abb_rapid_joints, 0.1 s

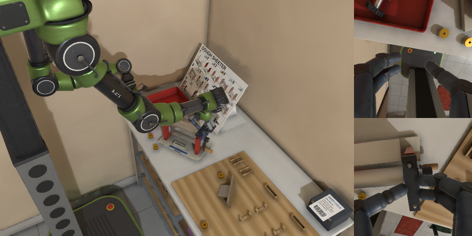R joints 1 23 60 35 -99 65, 576 -169 138, 2 -2 -100, 41 -91 3, 13, tips 0 -16 129, 12 14 130, -12 14 130. L joints -6 -12 102 40 -86 94, 378 121 133, 0 0 -100, 0 -100 0, 37, tips 0 28 146, 12 -27 147, -12 -26 147. Torso joints 830. Base. Camera -94 -996 1223, 39 61 -69, 84 -55 0
T_ROB_R: MoveAbsJ [0.9,23.1,60.1,35.0,-99.1,65.1], vmax, fine, tool0;
T_ROB_R: g_MoveTo 12.8;
T_ROB_R: Set_thumb [0.0,-16.0,128.8];
T_ROB_R: Set_index [11.5,13.9,130.2];
T_ROB_R: Set_middle [-11.5,14.0,130.4];
T_ROB_L: MoveAbsJ [-5.7,-12.4,101.9,39.8,-86.0,94.0], vmax, fine, tool0;
T_ROB_L: g_MoveTo 37.4;
T_ROB_L: Set_thumb [0.0,28.0,145.6];
T_ROB_L: Set_index [11.5,-26.7,146.5];
T_ROB_L: Set_middle [-11.5,-26.4,146.6];
Set_torso [830.2];
Set_base [0.0,0.0,0.0];

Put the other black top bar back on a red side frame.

T_ROB_R: MoveAbsJ [0.9,23.8,56.5,34.7,-96.7,63.3], vmax, fine, tool0;
T_ROB_R: g_MoveTo 0.0;
T_ROB_R: Set_thumb [0.0,-12.0,126.8];
T_ROB_R: Set_index [11.5,9.9,128.2];
T_ROB_R: Set_middle [-11.5,10.0,128.4];
T_ROB_L: g_MoveTo 38.1;
T_ROB_L: Set_thumb [0.0,28.3,145.6];
T_ROB_L: Set_index [11.5,-27.4,146.4];
T_ROB_L: Set_middle [-11.5,-26.3,147.2];
